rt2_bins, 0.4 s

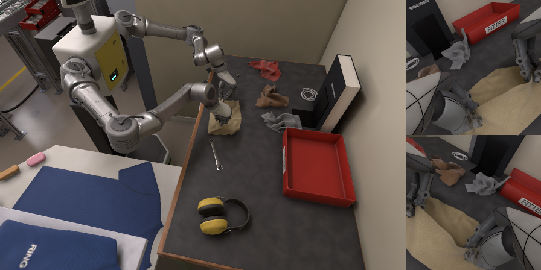R 678 -124 989, -23 17 -96, 97 16 -20, 0, tips 18 45 134, 27 54 135, 6 53 136, -11 52 132. L 675 22 990, -21 -19 -96, -98 11 19, 0, tips 17 -44 135, 26 -54 136, 6 -53 137, -11 -51 132. Base. Camera 775 -879 1820, -14 61 -78, 98 22 -1

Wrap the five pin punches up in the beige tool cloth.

0 140 128 114 128 155 129 255 128 130 127 127 126 128 128 127 128 128 128 128 140 128 114 127 155 127 255 128 128 128 128 129 128 128 128 128 128 128 128 128 128 128
